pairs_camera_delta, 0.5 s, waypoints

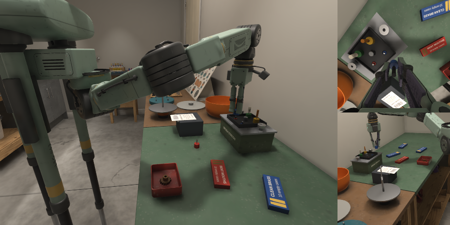R 259 -20 648, 1 94 35, -63 28 -73, 19. Base. Camera 382, -2 -94 -35

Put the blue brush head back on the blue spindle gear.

position x=+34 y=-11 z=+10 rotation rx=-0.1 ry=+0.3 rz=-0.6 grip=-19 | base forward=+0 left=+0 turn_left=+0.0
